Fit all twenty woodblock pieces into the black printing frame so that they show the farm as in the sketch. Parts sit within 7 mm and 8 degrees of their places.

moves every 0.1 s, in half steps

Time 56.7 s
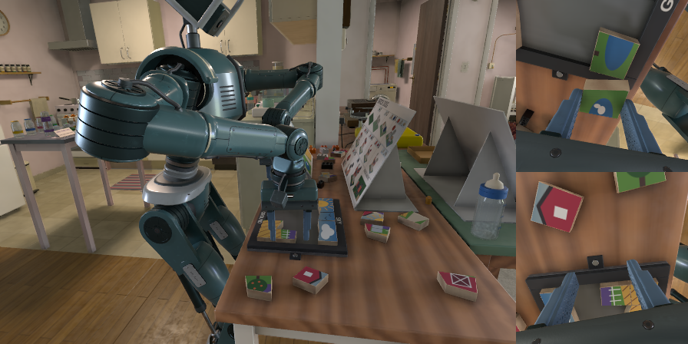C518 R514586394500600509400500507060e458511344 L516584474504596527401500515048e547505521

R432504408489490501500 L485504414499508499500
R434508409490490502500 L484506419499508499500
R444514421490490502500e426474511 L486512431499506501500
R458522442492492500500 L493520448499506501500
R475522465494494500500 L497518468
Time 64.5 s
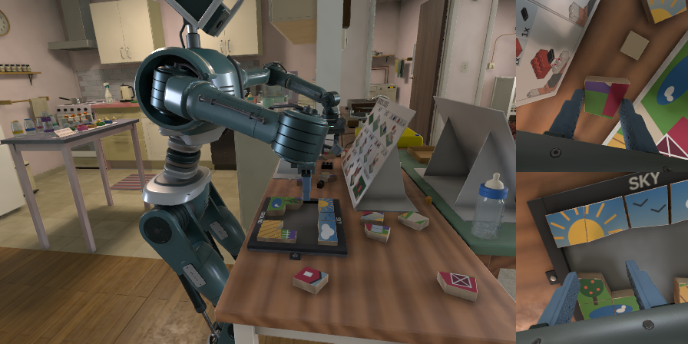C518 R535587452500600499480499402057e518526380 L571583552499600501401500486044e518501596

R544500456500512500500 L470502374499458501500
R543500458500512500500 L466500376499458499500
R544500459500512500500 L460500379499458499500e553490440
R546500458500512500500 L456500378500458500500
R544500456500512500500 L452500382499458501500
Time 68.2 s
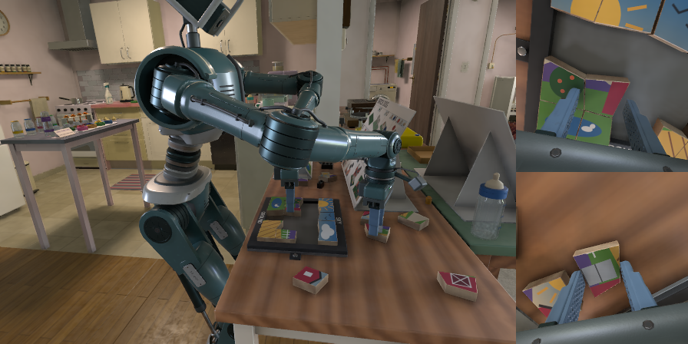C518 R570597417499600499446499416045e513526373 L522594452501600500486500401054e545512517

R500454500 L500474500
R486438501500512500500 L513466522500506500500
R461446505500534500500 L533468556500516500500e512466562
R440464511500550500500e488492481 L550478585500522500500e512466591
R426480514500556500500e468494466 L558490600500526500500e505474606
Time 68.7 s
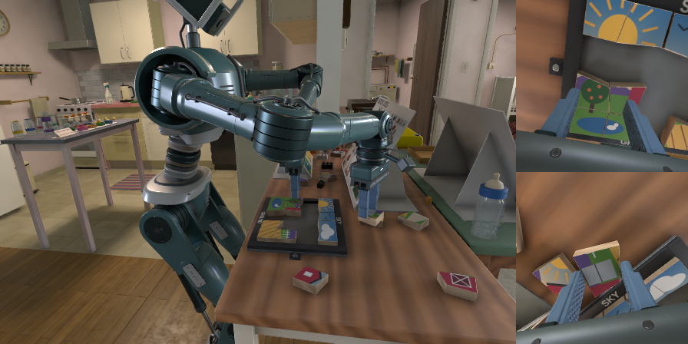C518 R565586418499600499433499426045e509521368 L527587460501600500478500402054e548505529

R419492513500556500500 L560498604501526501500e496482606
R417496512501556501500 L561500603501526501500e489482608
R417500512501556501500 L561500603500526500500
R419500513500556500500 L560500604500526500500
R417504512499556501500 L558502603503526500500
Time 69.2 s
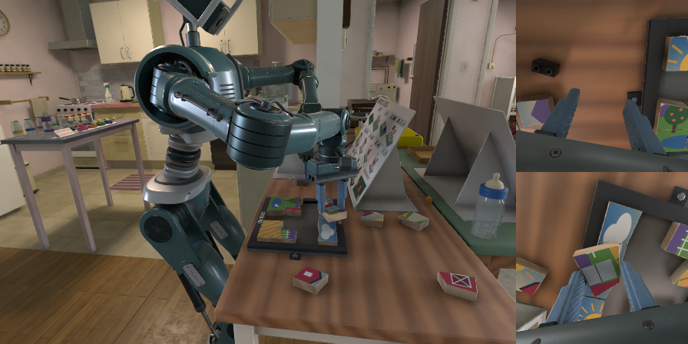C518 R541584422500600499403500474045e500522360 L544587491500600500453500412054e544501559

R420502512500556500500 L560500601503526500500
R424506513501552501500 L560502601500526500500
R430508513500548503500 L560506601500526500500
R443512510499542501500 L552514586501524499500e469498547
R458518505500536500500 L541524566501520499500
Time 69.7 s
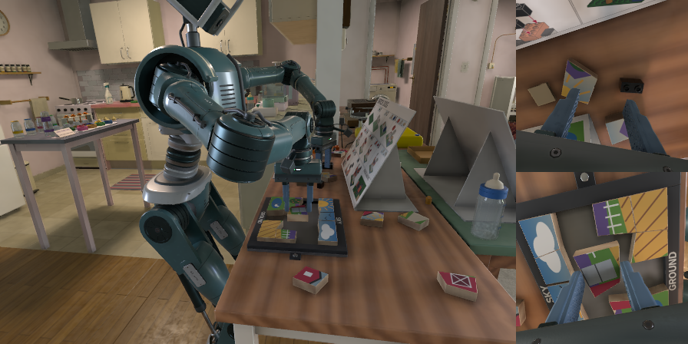C518 R523585425499600499401500516045e493525356 L558588516500600500436500424054e534501579

R473518503501526501500 L525522541500514500500
R489512501 L511514518
R497506500
hold
hold
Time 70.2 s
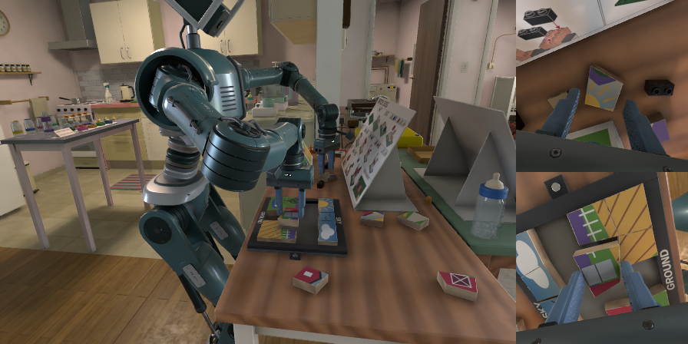C518 R518588425499600499405499531045e492527356 L562592523500600501429500429054e532502581

hold
R501516501 L501516499
R501532501e500508503 L501530499500502500500
R494528500e497504500 L501530499
R491516498 L500520500
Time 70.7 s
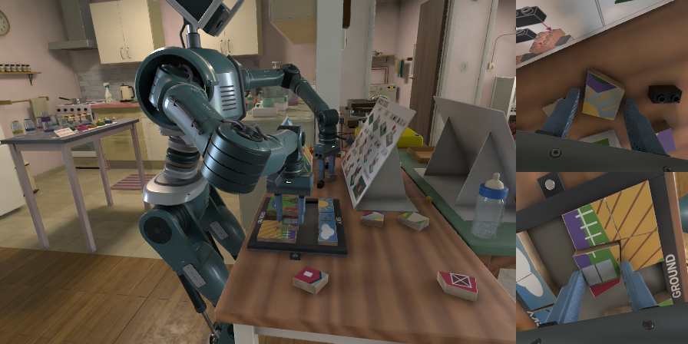C518 R518593426499600499405499531045e492529356 L563596523500600501429500430054e533504580

R493510499 L500510500
R497506500
R500504500
hold
hold
hold
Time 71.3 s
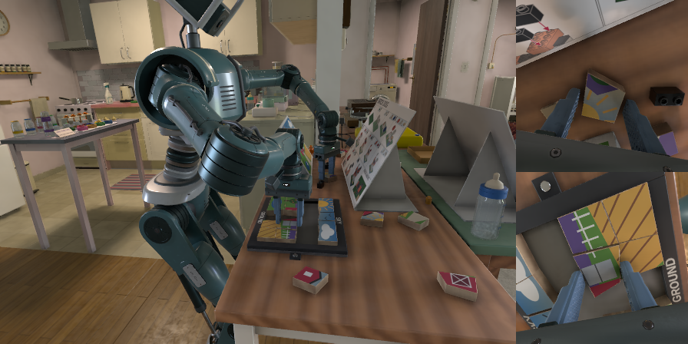C518 R517594425499600499405499531045e491529356 L563598523500600501429500430054e533505580

R500500500500502500519 L500500500500500500486
hold
hold
hold
R500496500 L500496500
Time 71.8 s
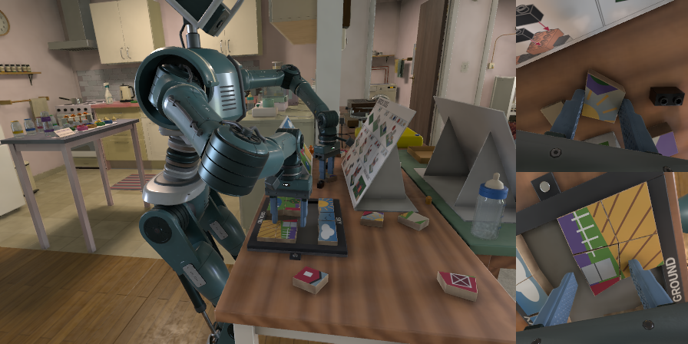C518 R517594425499600499405499532064e491529356 L563598523500600501429500430043e533505580

R500482500 L499470501
R507468498 L497444497500506500500
R538466494501508499500 L490440475500536500500
R572472489504518498500 L480454450500568500500
R594482487504524498500 L473472431501586501500
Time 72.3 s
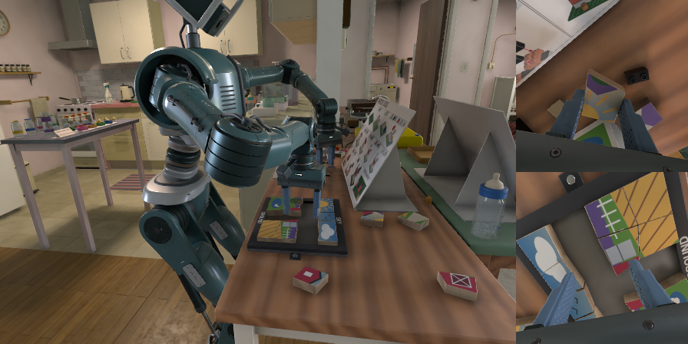C518 R528587424500600501408499540064e493526356 L560586516500600501409500458043e533500579

R603492490504526498500 L470486425500588500500e532486446
R606498492504526496500 L469496424500588500500
R606500495504524496500 L469498424500586500500
R608500499504524496500 L466500421500588500500
R609498503504526496500 L467500423500588500500
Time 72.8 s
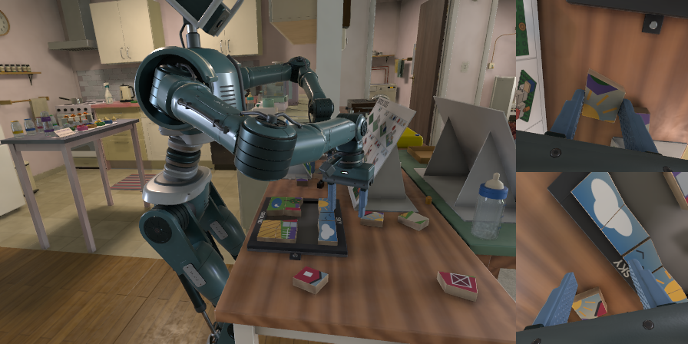C518 R556587422503600505420499560064e503527363 L551584494501600501408500538043e542498563

R607500506504526496500 L469500424499586501500e523500429
R608500511504526496500 L468500421499588501500e520498427
R607500512501524496500 L468500421500588500500
R606500516501524496500 L467502423500586500500
R602504521502524494500 L469506424500584500500
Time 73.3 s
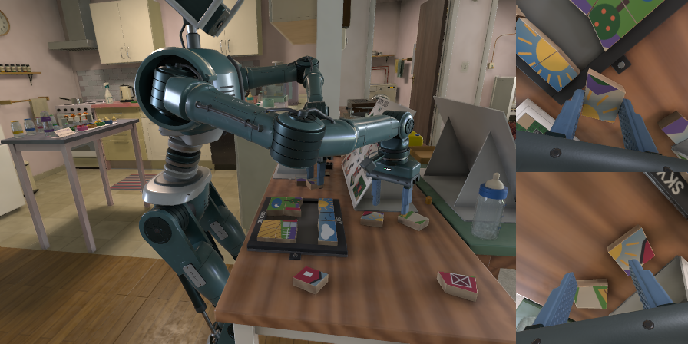C518 R582587425506600506435499576064e517527379 L544585476501600501457499590043e547499543

R596510521502524494500 L472508427500584500500
R578518518501520496500 L477514439500576500500
R555524514501516496500 L480520456499560501500
R529518507 L490516478497534500500
R509512502 L497510492499512499500
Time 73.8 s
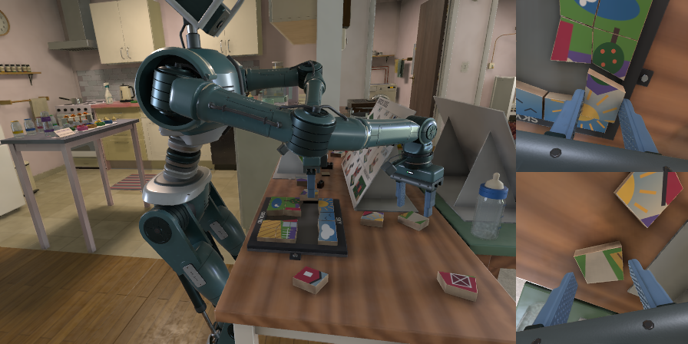C518 R599591429510599507448499585064e525528396 L538588461501600501515499599043e547504529

hold
hold
hold
R500500500500500500507
hold
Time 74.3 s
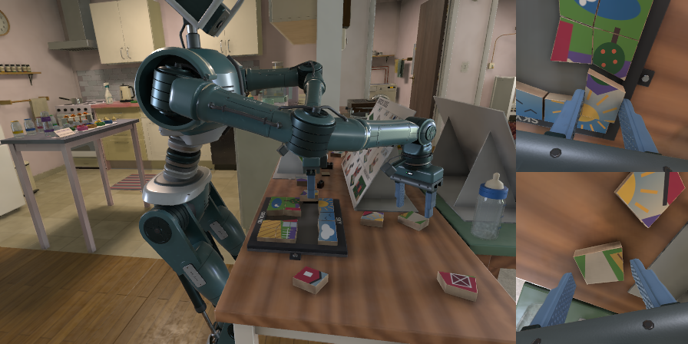C518 R599592429510599507448500585068e525528396 L538589461501600501516499599043e547504529

hold
hold
R500502500
R500516500 L500506500
R501528499499500499500 L499512501
R501528499 L499520501
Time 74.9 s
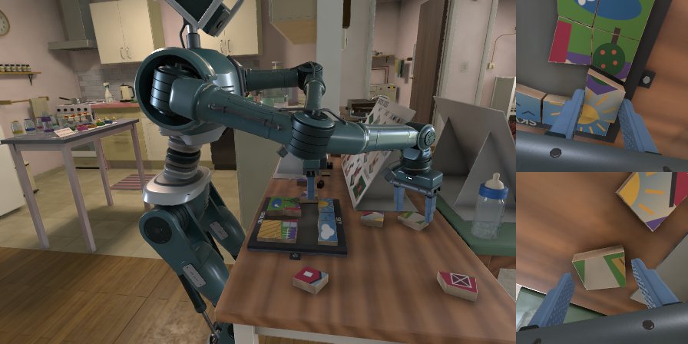C518 R600595429511599506448500585071e525529397 L538591461501600501516499599043e547505529

R500520500 L500524500
R500510500 L499522501
L500518503
L500512503e500500497
L500508500
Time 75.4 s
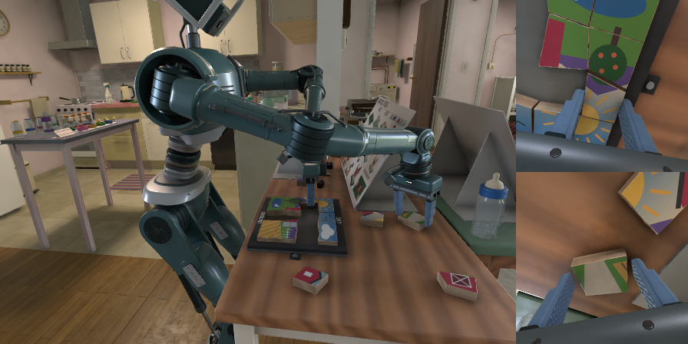C518 R600597429511599506448501585071e525530397 L538596462501600501516499599043e547507528

L500504500
hold
hold
R500500500500500500486 L500500500500500500519
hold
hold
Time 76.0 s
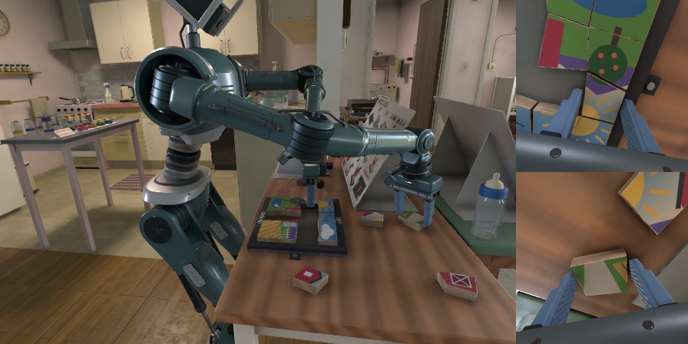C518 R600597429511599506448501585066e525530397 L538596462501600501516499599048e547507528

hold
hold
hold
R500484500 L500488500
R500454500 L500464500
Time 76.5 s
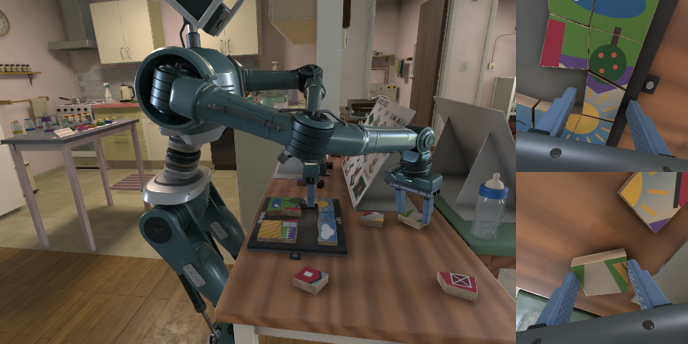C518 R600596429511599506448500585060e525530397 L538595462501600501516499599062e547507528

R482438484500484500500 L505450512
R452444457500452500500 L512454532
R424462438500428500500 L520468547
R408478432500420500500 L523482558
R397492435500420500500 L527492566
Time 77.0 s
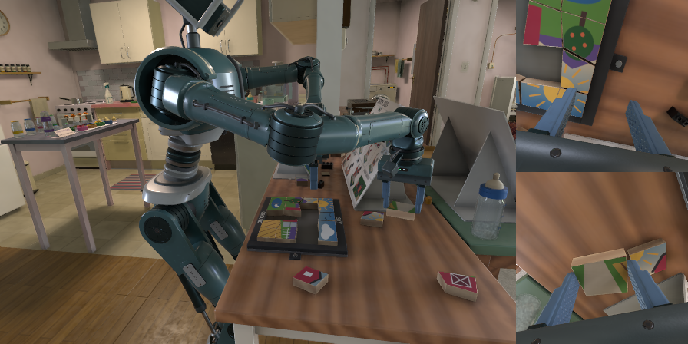C518 R583584416507599511412501548060e516525376 L542585473501600500516500599062e547500539

R390498443501420501500 L528496568
R384502456500420503500 L528498568
R379502470499420501500 L527500566
R377504487499420501500 L527500566e484490560
R377504506500420503500 L527500566e481490561
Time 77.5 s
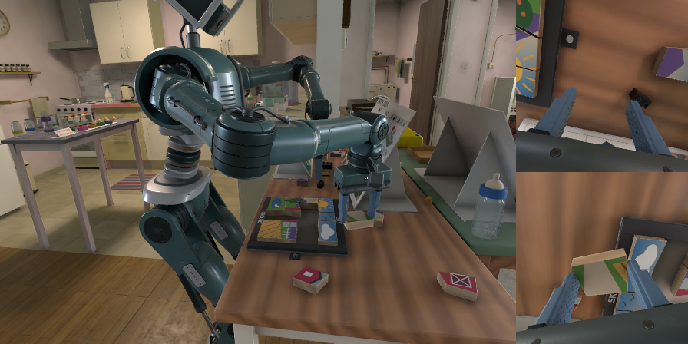C518 R555583408499599512401501483060e495523357 L549584489501600500516500599062e544498557

R380502527500420503500 L527500566e478494561
R385502545500420503500 L527500566e476498557
R393502560500418503500 L529500566e475498555
R402502571500420503500 L529502566499498501500e473498551
R413506580500420503500 L526502564
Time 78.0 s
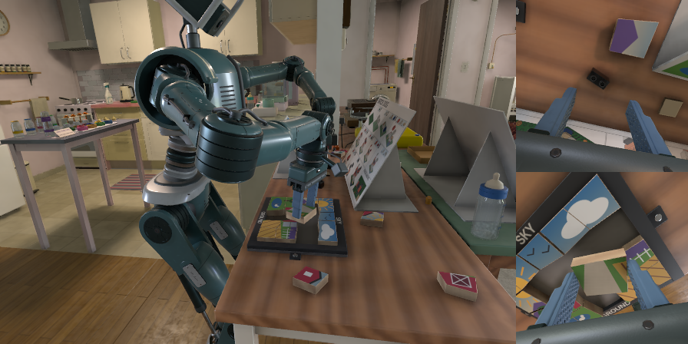C518 R526584420490599508439500421060e490523354 L556585507500600500515500599062e537497572

R421510585500422503500e557518538 L522500557500500500500
R435514576500432500500e558520543 L520502547
R451518561500444500500 L518504540
R468518542501462501500 L512504529
R488512519501482501500
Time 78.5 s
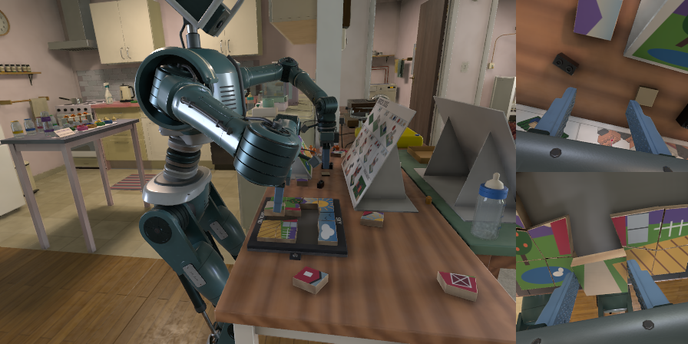C518 R510588439486599501493500400060e503529365 L561585520500600500515500599062e532498581

hold
R500502500
L500500500
hold
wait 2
R500516500
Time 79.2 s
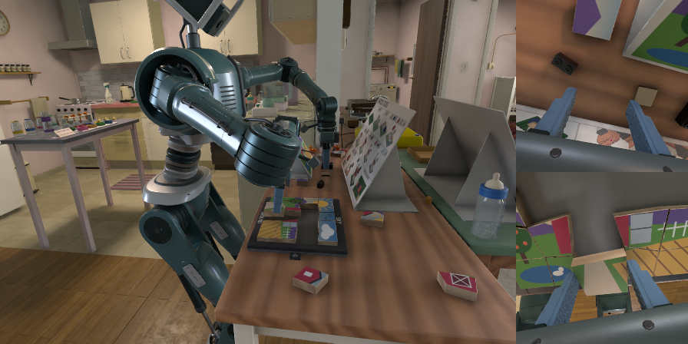C518 R510588439486599501494500400060e503530365 L561585520500600500515500599062e532498581

R500530500
R497526500
R496512502
R497506500
R500506500
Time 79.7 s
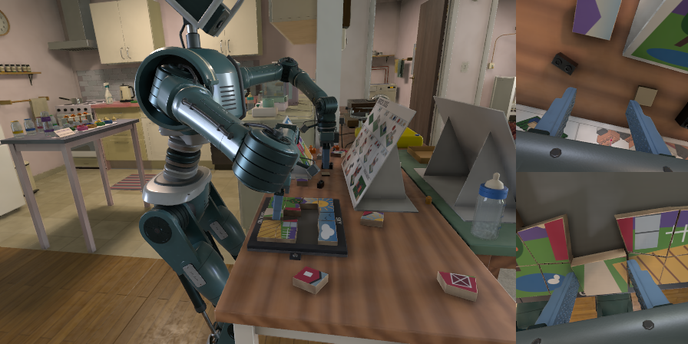C518 R510593439486599501494500400060e502532365 L561585520500600500515500599062e532498581

hold
hold
hold
R500500500499500499507
hold
R500500500500500500500
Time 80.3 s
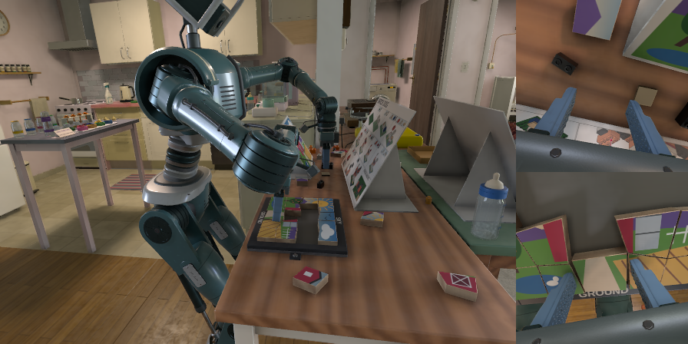C518 R510594439487599500494499400067e503533366 L561585520500600500515500599062e532498581

hold
R500492500 L502498491500498500500
R500476500 L506498476500492500500
R512466519500514500500 L513498485500486500500
R533470553500538500500 L520498523500484500500
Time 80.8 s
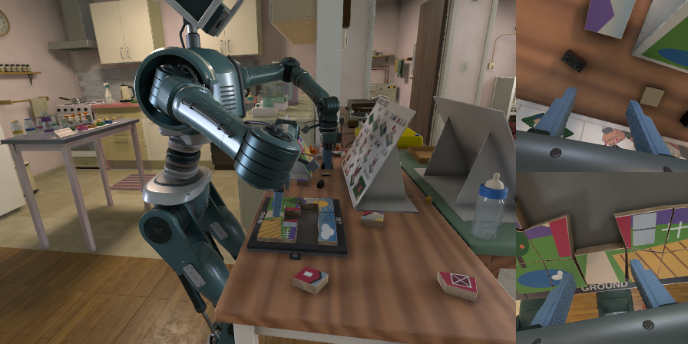C518 R511590441487599501489500401067e504531366 L562585517500600500510500600062e534498578

R552478583500554500500 L523498555500482500500
R557488599500562500500 L520500568500480500500
R554496604500566500500 L517500571500480500500
R550500606500566500500 L516498573500480500500
R550500609501566499500 L516498573500480500500e467500535
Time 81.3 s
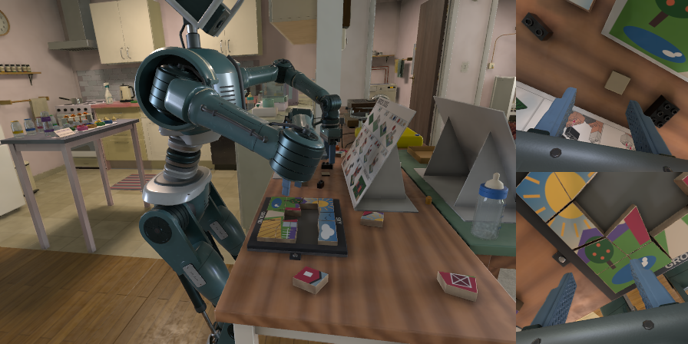C518 R523586463488599507443499418067e519537388 L567585532500600500494500600062e526499589

R545500609501564499500 L516500573500480500500e468498530
R539502610501564499500 L516500573500480500500
R535502614501566499500 L516500573500480500500
R531502613501566499500 L514500569500482500500
R526506612500564500500 L512502562500484500500
